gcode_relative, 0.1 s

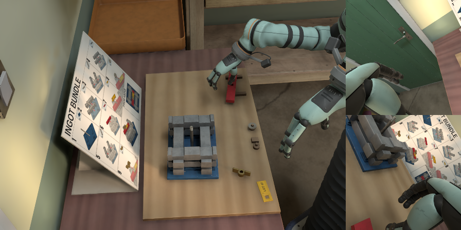R 295 -486 97, 1 -11 -99, 97 -24 4, 39, tips 12 13 105, 18 65 106, 3 65 106. L 468 -35 403, 0 0 -100, -100 0 0, 81, tips 13 10 103, 18 -89 104, 3 -90 105. Base. Camera 885 228 962, -33 -59 -74, -84 54 -5

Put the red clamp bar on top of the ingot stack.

T1 G91 G1 X-8.7 Y-3.7 Z-3.0 A0.7 B-0.2 C-3.8 S38.8
